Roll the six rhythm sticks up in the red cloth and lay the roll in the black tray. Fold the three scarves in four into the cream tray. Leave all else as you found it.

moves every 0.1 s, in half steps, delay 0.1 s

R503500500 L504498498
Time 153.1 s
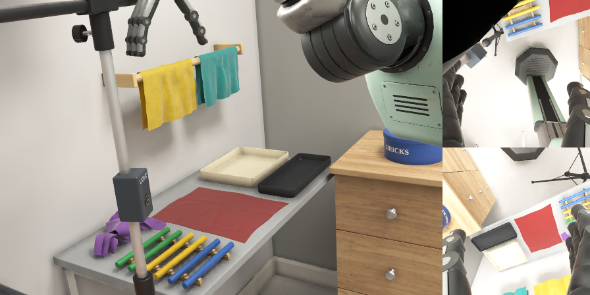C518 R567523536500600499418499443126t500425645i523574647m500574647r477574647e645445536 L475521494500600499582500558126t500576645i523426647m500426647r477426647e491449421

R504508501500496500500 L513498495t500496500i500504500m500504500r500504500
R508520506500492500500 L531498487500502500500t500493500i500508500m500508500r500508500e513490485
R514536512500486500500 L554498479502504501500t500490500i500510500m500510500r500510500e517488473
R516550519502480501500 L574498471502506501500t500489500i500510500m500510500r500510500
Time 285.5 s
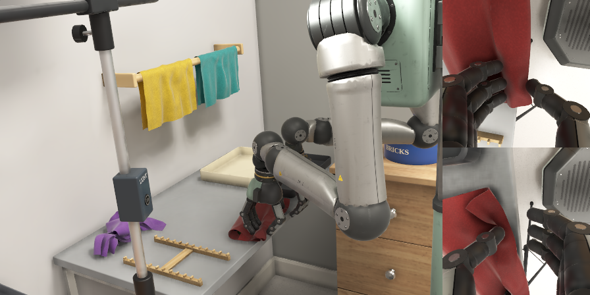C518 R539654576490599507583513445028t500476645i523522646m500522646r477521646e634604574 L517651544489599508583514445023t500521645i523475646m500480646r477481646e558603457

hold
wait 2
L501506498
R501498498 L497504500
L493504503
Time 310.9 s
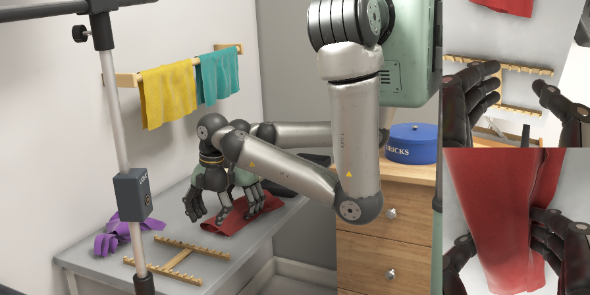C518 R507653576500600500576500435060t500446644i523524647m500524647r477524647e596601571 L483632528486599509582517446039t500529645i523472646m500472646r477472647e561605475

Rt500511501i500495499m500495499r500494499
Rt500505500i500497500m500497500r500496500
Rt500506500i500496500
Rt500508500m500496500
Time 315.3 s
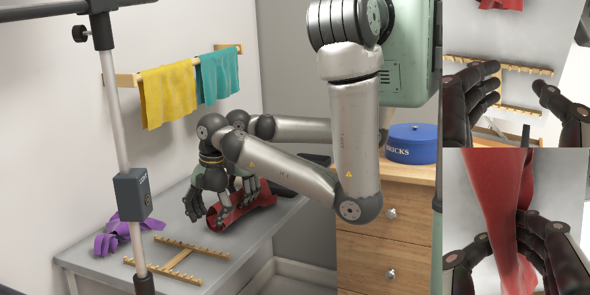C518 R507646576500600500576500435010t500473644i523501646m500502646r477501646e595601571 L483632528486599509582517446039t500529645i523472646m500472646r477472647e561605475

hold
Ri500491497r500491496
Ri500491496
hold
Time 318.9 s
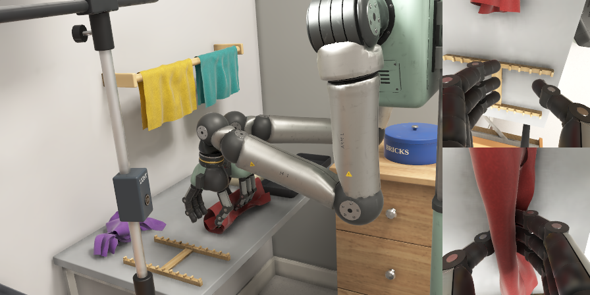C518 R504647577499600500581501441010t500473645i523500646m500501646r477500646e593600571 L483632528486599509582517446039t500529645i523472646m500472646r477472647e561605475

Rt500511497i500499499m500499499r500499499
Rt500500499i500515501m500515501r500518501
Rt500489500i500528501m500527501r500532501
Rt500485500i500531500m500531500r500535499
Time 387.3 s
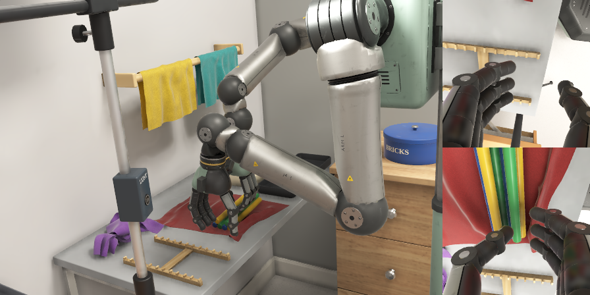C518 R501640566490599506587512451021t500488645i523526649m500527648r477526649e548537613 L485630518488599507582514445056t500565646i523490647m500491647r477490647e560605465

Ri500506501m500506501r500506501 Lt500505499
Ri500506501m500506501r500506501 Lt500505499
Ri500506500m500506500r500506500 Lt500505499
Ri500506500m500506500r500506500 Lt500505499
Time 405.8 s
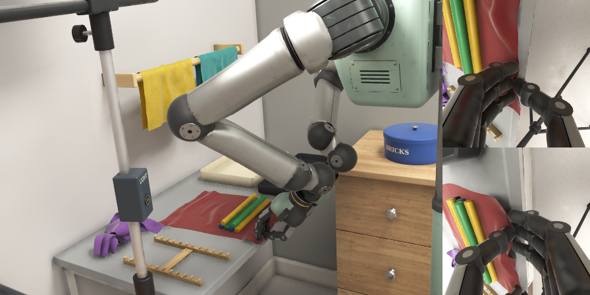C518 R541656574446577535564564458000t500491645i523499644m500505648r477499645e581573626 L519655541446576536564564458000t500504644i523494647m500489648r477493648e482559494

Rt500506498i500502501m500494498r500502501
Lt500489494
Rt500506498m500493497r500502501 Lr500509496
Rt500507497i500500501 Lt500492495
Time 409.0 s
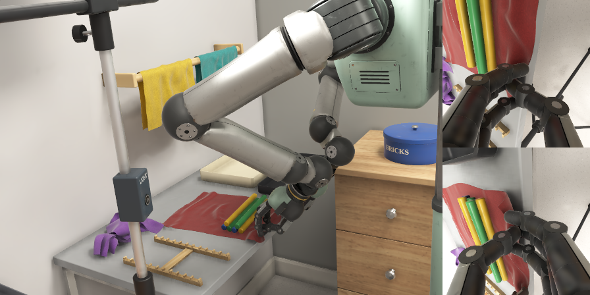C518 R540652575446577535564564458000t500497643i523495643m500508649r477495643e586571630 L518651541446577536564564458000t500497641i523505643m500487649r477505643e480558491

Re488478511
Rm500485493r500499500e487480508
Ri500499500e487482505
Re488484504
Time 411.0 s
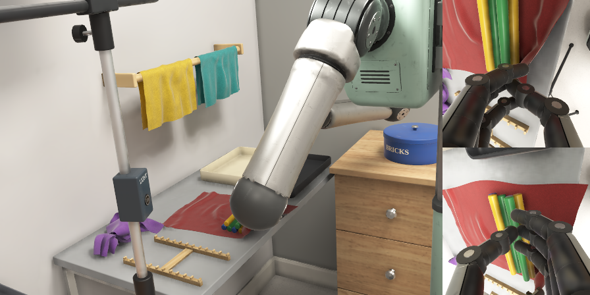C518 R526640584462589524575545451000t500494644i523503646m500508648r477503646e627597607 L509641548463589525574545450000t500497641i523505643m500487649r477505643e517591444

R483494517494502488500 L475492507492500490500
R484496516494500488500 L481496506492498490500
R486498512494500488500 L483498507492498490500
R489500509494500488500 L487498508491500489500
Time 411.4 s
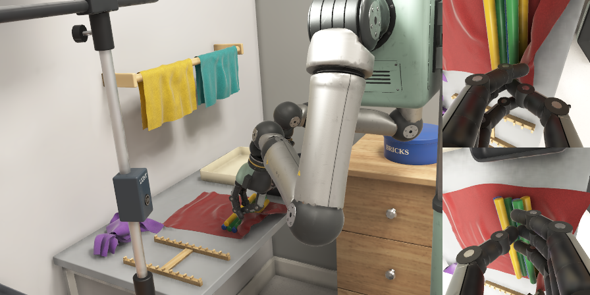C518 R522639587470593519578536448000t500494644i523503646m500508648r477502646e626603590 L505641549470593520578536448000t500497641i523505643m500487649r477505643e535599448

R489500509494500488500 L487498508491500489500
R489500509492500487500 L489498509491500489500
R490500508492500487500 L490500508492500487500
R489502505494502488500 L490500508494500488500
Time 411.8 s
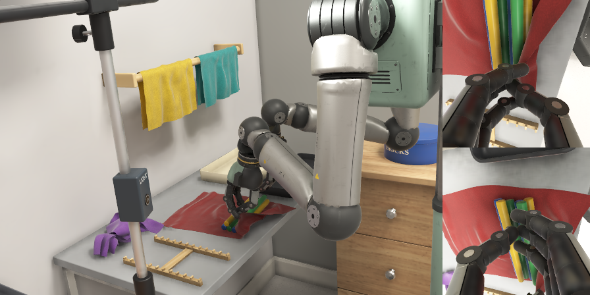C518 R520640589479597513581525447000t500494644i523503646m500508648r477502646e618605576 L503641551479597514580525446000t500497641i523505643m500487649r477505643e546603460

R488502506492500490500t500501500m500496498 L491502506491498489500
R489504509491500489500 L488504506491498489500
R490506508492500487500 L487504508491500489500
R488506506494500488500 L490504508491500489500
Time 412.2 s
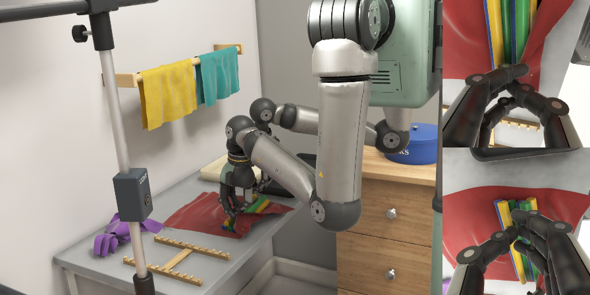C518 R517641591489599507583512445000t500494644i523503646m500508648r477502646e607604569 L500642553490599507583512445000t500497641i523505643m500487649r477505643e549605472

R491506506494500488500 L491504506494500488500
R493504503494500491500 L495504504494500491500
R497502500495500494500t500501499 L499502502496500495500
hold
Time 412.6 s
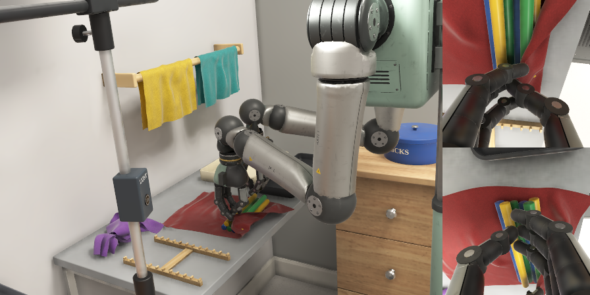C518 R515643592496600502583504445000t500494644i523503646m500508648r477502646e601603568 L498643554496600502583504445000t500497641i523505643m500487649r477505643e549605478

hold
L503498500500500500500
hold
Rt500493501i500504500m500506500r500504500 L500498500
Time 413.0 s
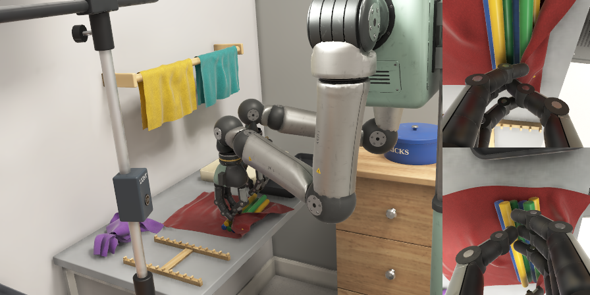C518 R515643592497600502583503445000t500494643i523503646m500508648r477502646e600602567 L498643554497600502583504445000t500497641i523505643m500487649r477505643e549605479

Rt500494501m500505500
Ri500507501m500507500r500506501
Ri500508502m500508501r500507502
Ri500508502m500508501r500508502
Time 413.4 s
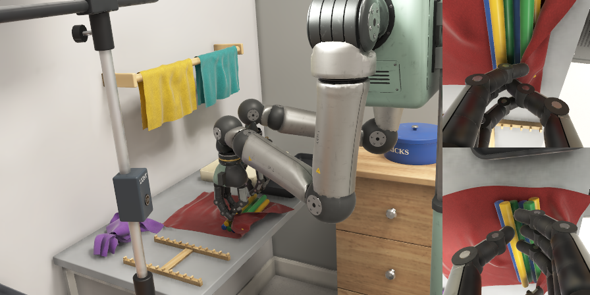C518 R515643592497600502583503445007t500489644i523508647m500514648r477507646e600602567 L498643554497600502583504445000t500497641i523505643m500487649r477505643e549605479

Rt500500501i500508502m500508502r500507502
Ri500508501m500508501r500507501
Ri500507501m500507501r500507501
Ri500507501m500507500r500507501
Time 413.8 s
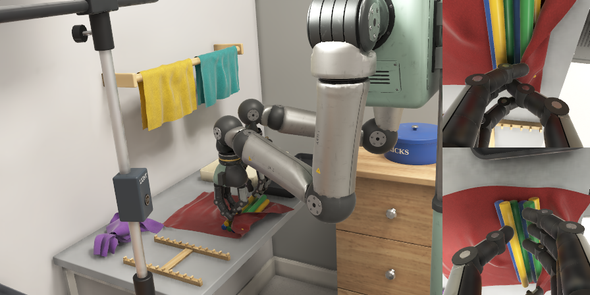C518 R515643592497600502583504445017t500488645i523517649m500523650r477515649e600602567 L498643554497600502583504445000t500497641i523505643m500487649r477505643e549605479

Ri500508501m500507500r500507501
Ri500507501m500507500r500507501
Ri500507501m500507500r500507501
Ri500507500m500507500r500507500
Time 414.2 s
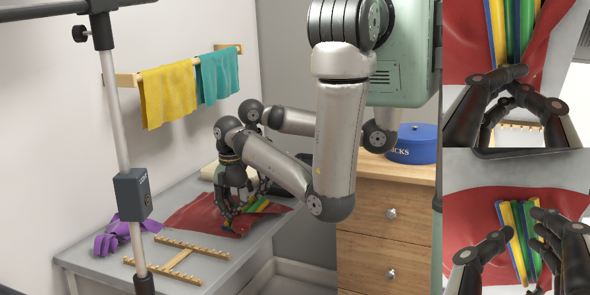C518 R515643592497600502583504445025t500488645i523526650m500531650r477523650e600602567 L498643554497600502583504445000t500497641i523505643m500487649r477505643e548605479

R504498498502500501500i500506500m500507500r500506500 L503498500
R512496494502500504500i500506500m500507500r500506500 L508498496502500501500
R522494489504500508500i500506499m500506499r500507499 L513496492502500504500
R533492481509500511500i500506500m500506499r500507500 L521494488503500507500
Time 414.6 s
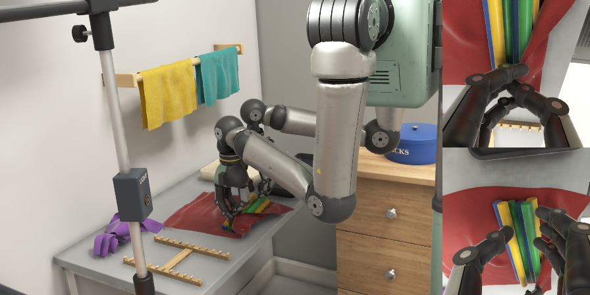C518 R517642591495600503583506445033t500488646i523533650m500539650r477530650e602603567 L499643553496600503583505445000t500497641i523505643m500487649r477505643e549605478

R539492476511500515500i500507500m500506499r500507500e575512521 L525494486504500508500
R542492476512500518500i500507500m500507499r500507500e581508530 L525496486506500509500
R539494476510500517500i500506499m500507499r500507499e576502539 L524496487506500509500
R532500479511500515500i500506499m500507499r500506499e565498553 L519498491
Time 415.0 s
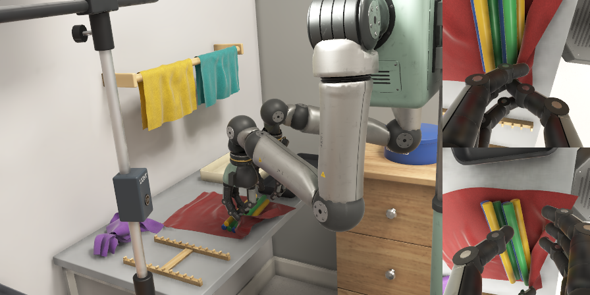C518 R525641586483598511582520446040t500488646i523541650m500546648r477539650e617605571 L504642550490599506583512445000t500497641i523505643m500487649r477505643e550605470

R524506483511500515500i500506499m500507499r500506499e554492572 L515500493502500501500
R518508485510500517500i500506499m500505499r500507499 L512500494
R515510486510500517500i500506499m500503499r500507499 L512500494
R516512484510500517500i500506498r500507498 L509502494
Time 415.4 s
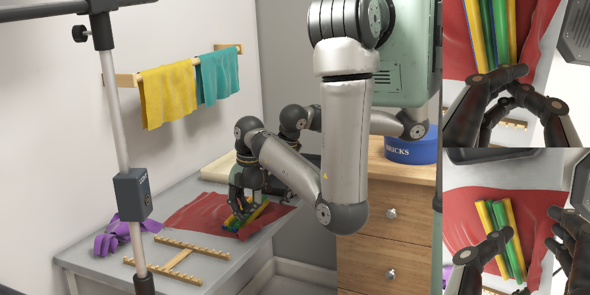C518 R529642582472594520578534448048t500488645i523547648m500553647r477546648e629603587 L506642549489599508583514445000t500497641i523505643m500487649r477505643e551605466

R514512483508498516500i500506498r500507498 L508502496t500508503i500491503m500507497r500492503
R514512483507498515500r500505499 L508500496
R514512483507500515500 L509500494t500504502i500494503m500508498r500494503
R512512486508500513500i500501500 L508502496t500500501i500499501m500508497r500499501
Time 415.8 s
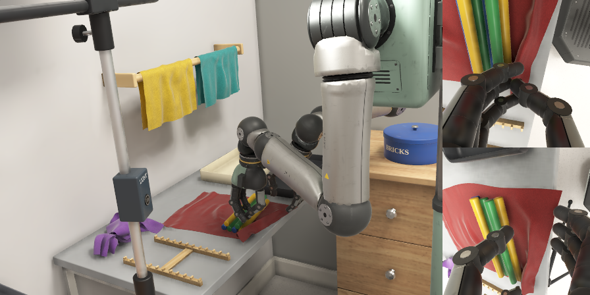C518 R533645580461588526574547451048t500488645i523553647m500554647r477553647e625592617 L508642548489599507583514445000t500502643i523498645m500488648r477499645e552604464

R509514487508498513500 L506502495t500501500i500500501m500506498r500499500
R510518485506498512500 L506500495t500502500i500499500m500505498r500499500
R512522489508500510500
R511526491507500507500
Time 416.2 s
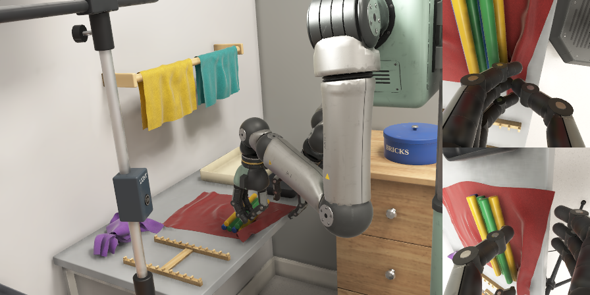C518 R535648578452582531568557454048t500488645i523554647m500554647r477554647e602574635 L509643548489599508583514445000t500503643i523498646m500489648r477497646e552604463

R509526494507500507500 Lt500499500i500501500m500505498r500501500
R507522497505500506500 Lt500499500i500501500
R506516499504500505500
R504512498502500504500
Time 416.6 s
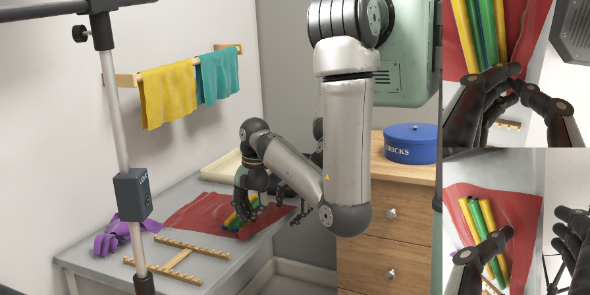C518 R536654577447577535564564457048t500488645i523554647m500554647r477554647e582565633 L509643547489599508583514445000t500503643i523498646m500490648r477498646e552604463

hold
Lr500499500
R503498500 Lt500501500m500504498
Lt500501500
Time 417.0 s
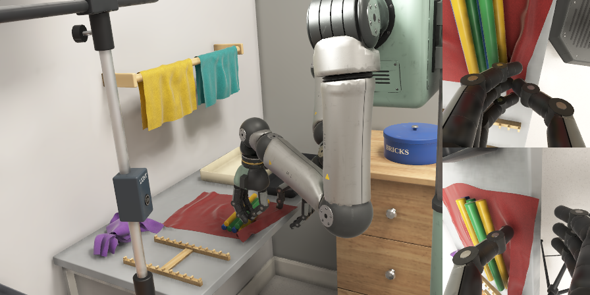C518 R536654577446576536563564457048t500488646i523554647m500554647r477554647e581564632 L509643547489599508583514445000t500503643i523498646m500490648r477498646e552604463

Lt500499500
Lt500499500
L500500497
hold
hold
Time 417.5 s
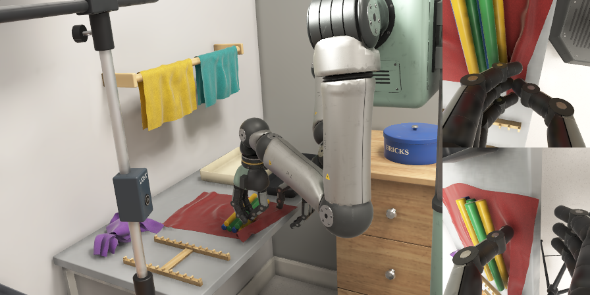C518 R536654577446577536564564457048t500488646i523554647m500554647r477554647e581565632 L509643547489599508583514445000t500503643i523498646m500490648r477497646e552604463

L501498498
hold
Lt500508500i500496500m500500499r500495500
hold
Lt500515504i500495500r500495500
Lt500514504i500495501r500496501
Lt500514504
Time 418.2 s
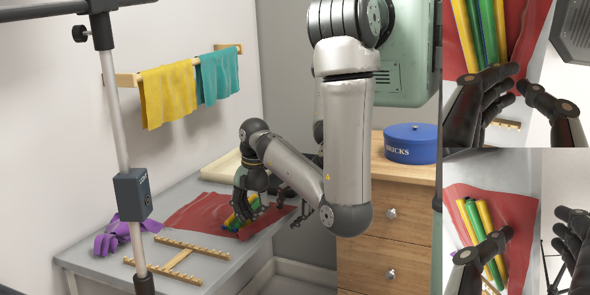C518 R536654577446577536564564457048t500488645i523554647m500554647r477554647e581565632 L509643547489599508583514445003t500511644i523494646m500490647r477493646e552604462

Lt500515503
Lt500515502
Lt500515502
Lt500515501
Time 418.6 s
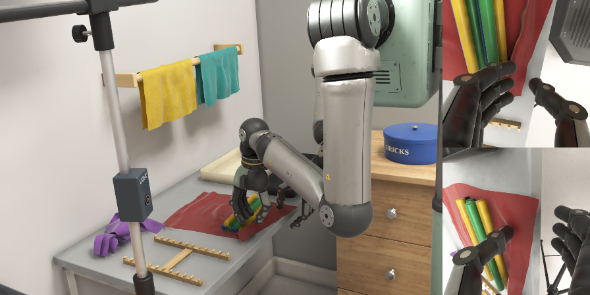C518 R536654577446577536564564457048t500488645i523554647m500554647r477554647e581565632 L509643547489599508583514445022t500530649i523491647m500490647r477491647e552604462

Lt500515500
Lt500515499
Lt500515499
Lt500515498
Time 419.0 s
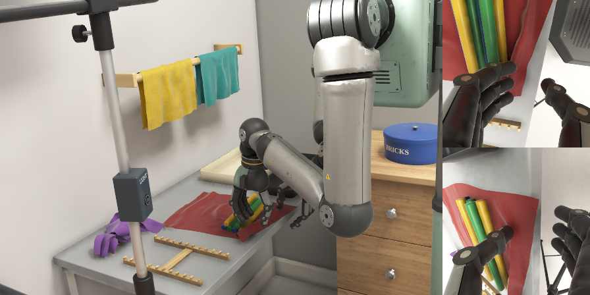C518 R536654577446577536564564457048t500488646i523554647m500554647r477554647e581565632 L509643547489599508583514445037t500544649i523491647m500490647r477491647e552604462

L501498498502500501500t500515497
L501500498502500504500t500515497
L505502496504500508500t500512497
L506502495506500512500t500509498m500501500
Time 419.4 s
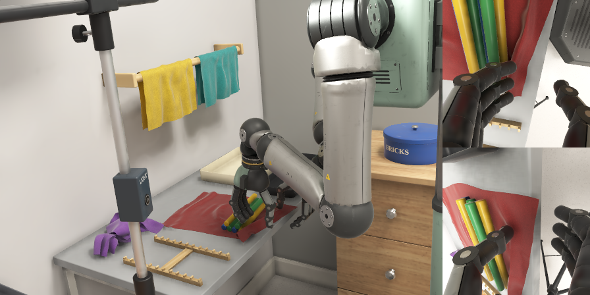C518 R536654577446577536564564457048t500488646i523554647m500554647r477554647e581565632 L509643547487599509582516446055t500563646i523491647m500490647r477491647e551604460

L506504495510500514500
L506504495511500515500
L509504494511500515500
L508504496511502515500
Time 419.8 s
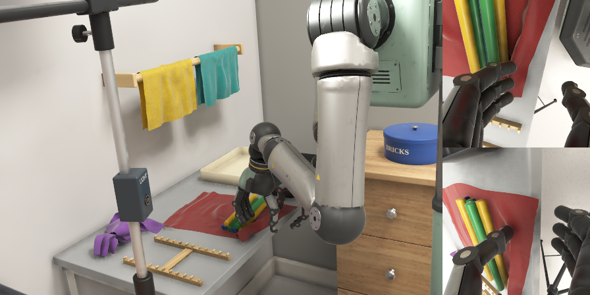C518 R536654577446577536564564457048t500488645i523554647m500554647r477554647e581565632 L510644546478596514580527447061t500569645i523491647m500491647r477491647e544601451

L507506497511502515500
L508504499511500515500
L508504499511500515500
L507506497511500512500
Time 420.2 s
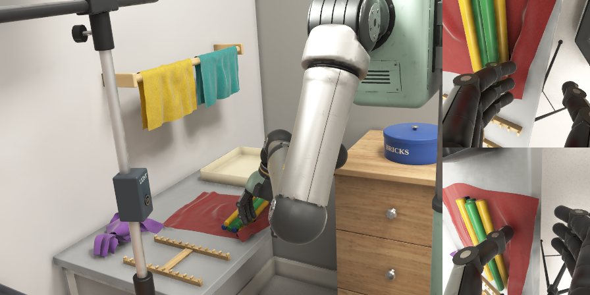C518 R536654577446577536564564457048t500488645i523554647m500554647r477554647e581565632 L511645546466592522576540449061t500569645i523491647m500491647r477491647e522593443

L510506497509502511500
L518508503509502509500
R507498500 L521514505509500509500
R508500499 L511520498508500510500
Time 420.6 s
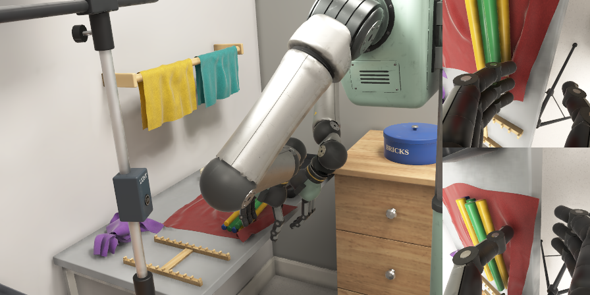C518 R536654577446577536564564457048t500488645i523554647m500554647r477554647e581565632 L512647545458586529572551453061t500569645i523491647m500491647r477491647e496577451

R510500497 L506524495506500512500
R510498497 L503526492508500513500
R507498497 L497520493506500512500
R506500499 L497514493503500510500
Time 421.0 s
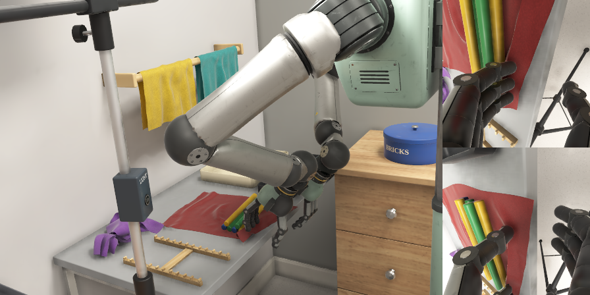C518 R537654577446577536564564457048t500488645i523554647m500554647r477554647e580564632 L513652545450580534567561457061t500569645i523491647m500491647r477491647e481563477

L502508494501500506500
hold
hold
hold
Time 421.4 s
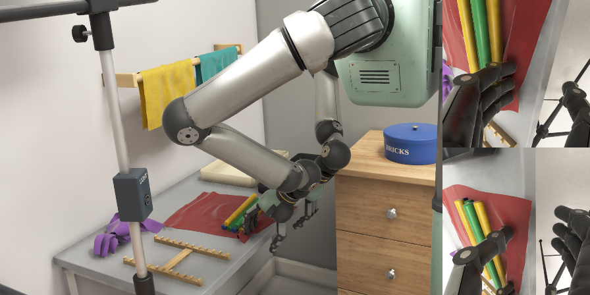C518 R538654577446577536563564457048t500488646i523554647m500554647r477554647e580564632 L512654545446576536564565458061t500569645i523491647m500491647r477491647e480559487

hold
R503500500
L503502500
R501502498
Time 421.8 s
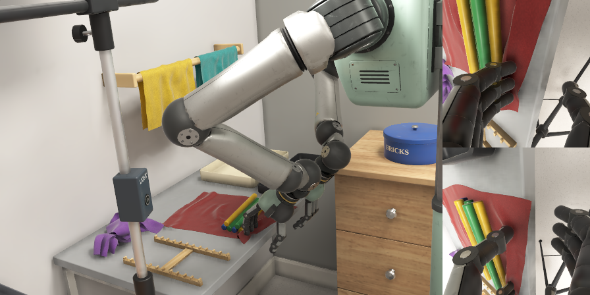C518 R538655577446577536564564457048t500488645i523554647m500554647r477554647e580564632 L512654545446576536564564458061t500569645i523491647m500491647r477491647e480560487

R501504498 L501504498
L501504498
R501502498
R501502498 L503502500
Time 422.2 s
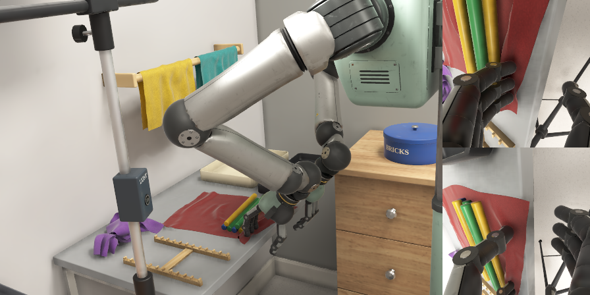C518 R538655577446577536564564457048t500488646i523554647m500554647r477554647e579564632 L512655545446576536564564458061t500569645i523491647m500491647r477491647e480560487

R503502500 L501504498
R503502500
L503500500
hold
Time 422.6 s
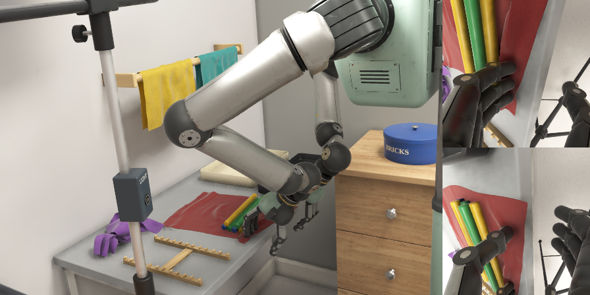C518 R538656577446577536564564457048t500488646i523554647m500554647r477554647e579564631 L512655545446576536564565458061t500569645i523491647m500491647r477490647e481560487

hold
R500500500
L504502498
L506502495
R503502500 L510502492
L511502491
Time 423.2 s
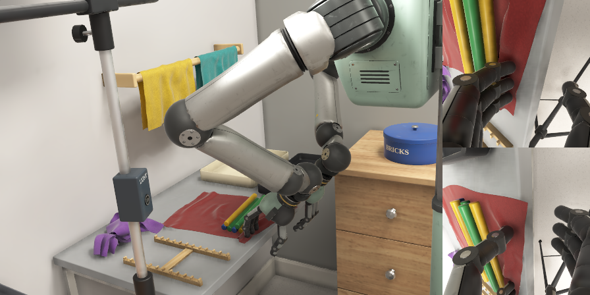C518 R538656577446577536564564457048t500488645i523554647m500554647r477554647e579564631 L513655544446576536564565458062t500569645i523490647m500490647r477489647e481560489

L513500492
R503502500 L513500492m500501499
R504502498 L511502491
R507502497 L511502491
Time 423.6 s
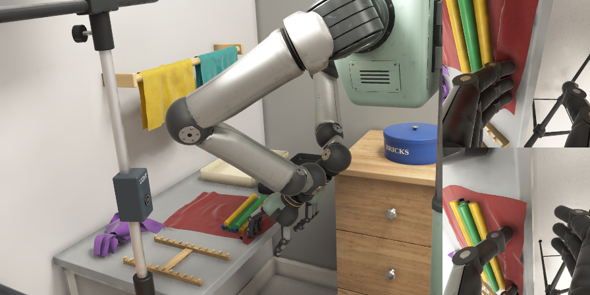C518 R538656577446576536563565457049t500487646i523554647m500554647r477554647e578564631 L515656543446576536564565458062t500569645i523490647m500490647r477489647e481560492

R510502497t500502499 L510500492
R511502495 L510500492m500501500
R511500495 L510500492e499500494
R511500495 L510500492
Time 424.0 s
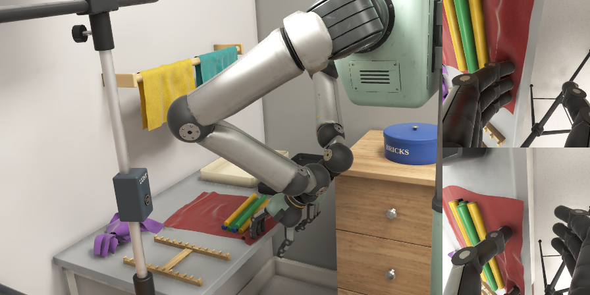C518 R539656576446576536563565457050t500486646i523554647m500554647r477554647e578564631 L517656542446576536564565458062t500569645i523489647m500489647r477489647e481559494

R510502497 L510500492
R508500496 L509500494
R508500496 L506500495
hold
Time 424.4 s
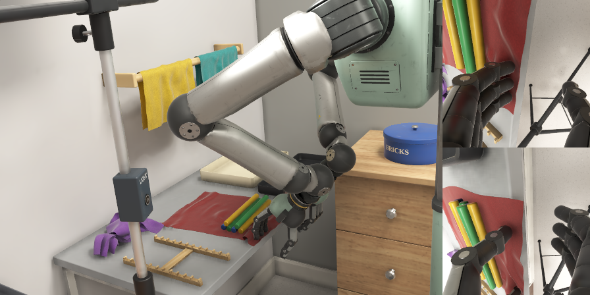C518 R541656575446576536563565457050t500486646i523554647m500554647r477554647e578565630 L518656541446576536564565458062t500569645i523489647m500489647r477489647e482559495

hold
hold
Ri500490501m500490501r500490501
hold
Ri500490500m500490500r500490500
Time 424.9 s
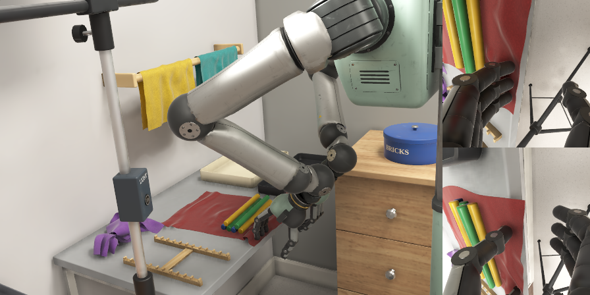C518 R541656575446576536563564457044t500486646i523548647m500548648r477548647e578565630 L518655540446576536564565458062t500569645i523489647m500489647r477489647e482559495

Ri500490500m500490500r500490500
Ri500490500m500490500r500490500
Ri500490499m500490499r500490499
Ri500491499m500490499r500490499
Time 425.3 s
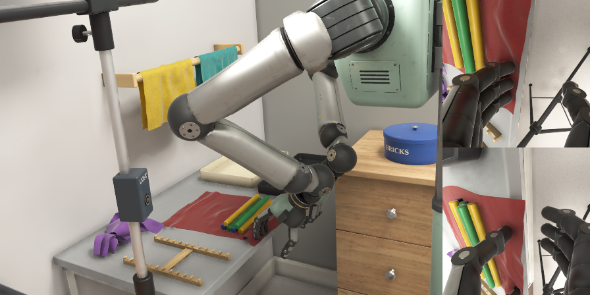C518 R541656575446576536563564457034t500486646i523538647m500538647r477538647e578565630 L518655540446576536564565458062t500569645i523489647m500489647r477489647e482559495

Ri500492499m500491499r500491499
Ri500493500m500492500r500492500
Ri500493500m500493500r500493500
Ri500493500m500493500r500493500
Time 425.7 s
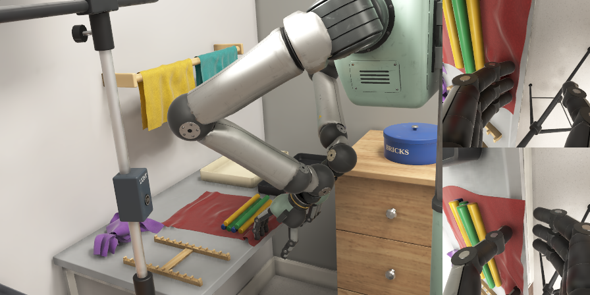C518 R541656575446576536563564457023t500486646i523528646m500527647r477527647e578565630 L518655540446576536564565458062t500569645i523489647m500489647r477489647e482559495

Ri500493499m500493499r500493499
Ri500493499m500493499r500493499
Ri500493499m500493499r500493499 L503498500
Ri500494499m500493499r500493499 L501496498
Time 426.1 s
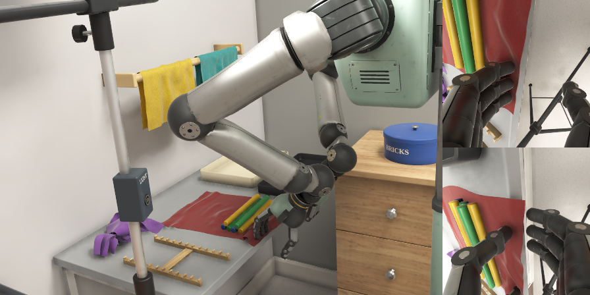C518 R541656575446576536563564457015t500486646i523520646m500519646r477519646e578565630 L518655540446576536564565458062t500569645i523489647m500489647r477489647e482559495

Ri500494500m500493499r500493499 L500492500
Ri500494499m500493498r500493498 L499490502
Ri500494499m500493498r500493498 L495492504
Ri500493498m500493498r500493498 L492496504
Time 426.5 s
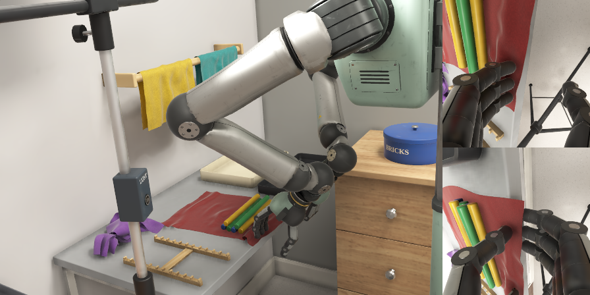C518 R541656575446576536563564457006t500486646i523512645m500510644r477510644e578565630 L518654541446576536564564457062t500569645i523490647m500490647r477490647e481559494

Ri500493499m500494499r500494499 L492500504
Ri500494499m500494499r500494499 L495502504
Ri500494498m500494498r500495498 L499504502
Ri500494498r500496499 L500504500
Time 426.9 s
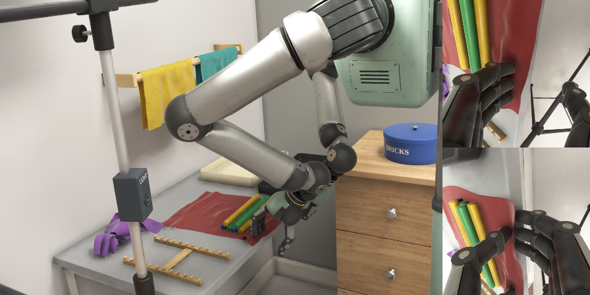C518 R541656575446576536563564457001t500486646i523506643m500505643r477504643e578565630 L516654542446576536564564458062t500569645i523490647m500490647r477490647e481559493

L500504500
L501504498
L503502500
hold
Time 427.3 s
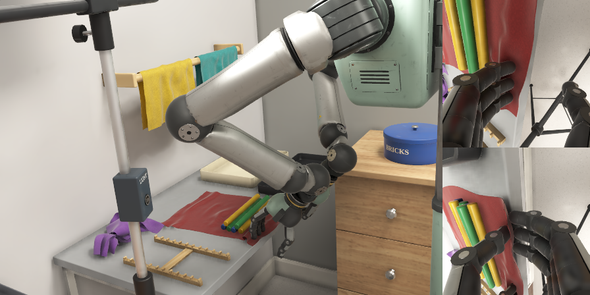C518 R541656575446576536564564457001t500486646i523501642m500504643r477501642e578565630 L516655542446576536564565458062t500569645i523490647m500490647r477490647e481559493

hold
L501502498
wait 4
Rm500497499
hold
hold
L504502498
L505502496
R503500500 L509502494
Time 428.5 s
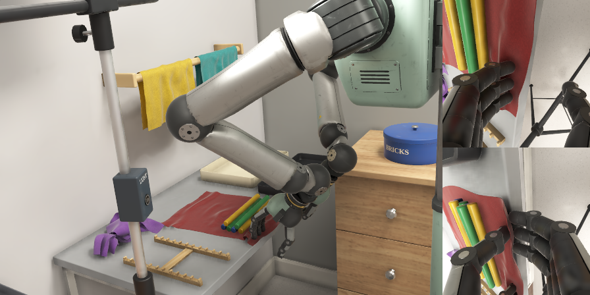C518 R541656575446576536564564457001t500486646i523501642m500504643r477501642e578565630 L517656542446576536564565458062t500569645i523489647m500490647r477489647e481559493

L510500492
L510500492
R504500498 L507502493
L506502495
